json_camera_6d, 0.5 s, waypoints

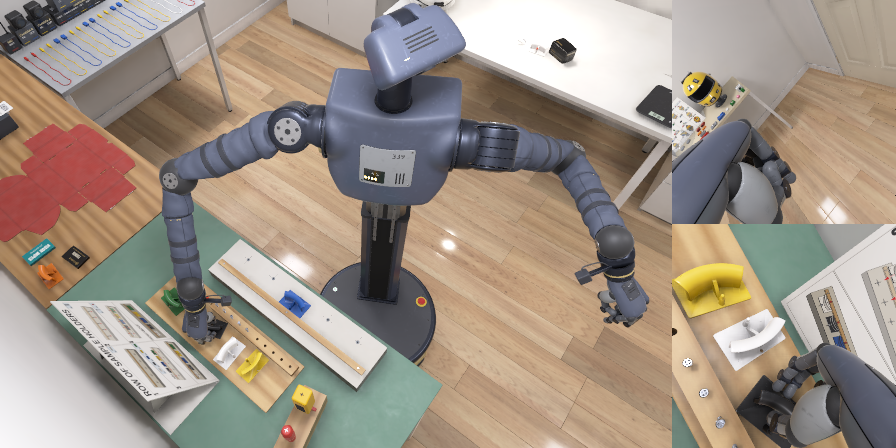R -384 320 1481, 11 23 97, -19 96 -21, 21, tips 15 29 124, 24 64 125, 6 65 125, -10 41 66, -22 39 59. L 650 226 1142, 3 55 83, -53 -70 48, 0, tips 21 -44 80, 18 -47 124, 6 -44 74, -10 -40 66, -22 -38 60. Base. Camera 1444, -3 -55 -84
{"right": {"position": [-0.384, 0.320, 1.481], "rotation": [0.976, 0.161, -0.147, -0.189, 0.960, -0.208], "gripper": 0.021, "thumb": [0.015, 0.029, 0.124], "index": [0.024, 0.064, 0.125], "middle": [0.006, 0.065, 0.125], "ring": [-0.010, 0.041, 0.066], "little": [-0.022, 0.039, 0.059]}, "left": {"position": [0.650, 0.226, 1.142], "rotation": [-0.849, 0.456, -0.268, -0.528, -0.699, 0.483], "gripper": 0.000, "thumb": [0.021, -0.044, 0.080], "index": [0.018, -0.047, 0.124], "middle": [0.006, -0.044, 0.074], "ring": [-0.010, -0.040, 0.066], "little": [-0.022, -0.038, 0.060]}, "base": [0.000, 0.000, 0.000]}

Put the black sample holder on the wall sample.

{"right": {"position": [-0.384, 0.324, 1.492], "rotation": [0.976, 0.162, -0.146, -0.191, 0.959, -0.209], "gripper": 0.019, "thumb": [0.015, 0.032, 0.124], "index": [0.024, 0.062, 0.125], "middle": [0.006, 0.063, 0.125], "ring": [-0.010, 0.041, 0.066], "little": [-0.021, 0.039, 0.059]}, "left": {"position": [0.650, 0.226, 1.142], "rotation": [-0.849, 0.456, -0.269, -0.528, -0.699, 0.482], "gripper": 0.000, "thumb": [0.022, -0.044, 0.080], "index": [0.017, -0.049, 0.125], "middle": [0.006, -0.043, 0.074], "ring": [-0.010, -0.040, 0.067], "little": [-0.023, -0.039, 0.060]}, "base": [0.000, 0.000, 0.000]}
